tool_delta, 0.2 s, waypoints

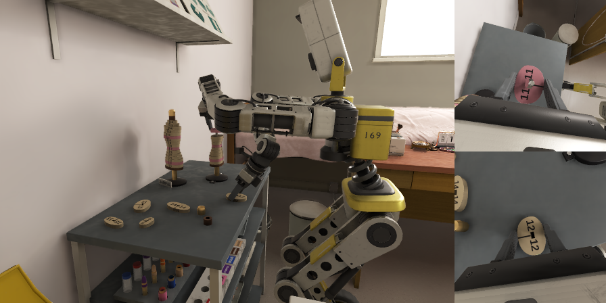R 32 372 933, -49 84 23, 43 0 90, 53. L -38 165 1159, 16 84 52, 96 -1 -29, 55. Base. Camera 391, 0 23 97, 100 0 0

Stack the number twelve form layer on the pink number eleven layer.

R499500501500500500498 L491499514500500500498 B500500500
